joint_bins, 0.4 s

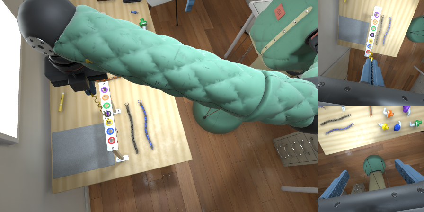R joints 114 37 -89 114 -67 96 -102, 638 -66 594, 0 0 -100, 0 -100 0, 110. L joints 114 28 -104 54 108 -101 -64, 998 287 636, 0 1 -100, -100 -1 0, 2. Torso joints 784. Camera 907 529 1069, -15 -35 -92, -97 22 8

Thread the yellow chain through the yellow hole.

128 128 128 128 128 128 128 255 114 138 121 150 125 152 137 1 128
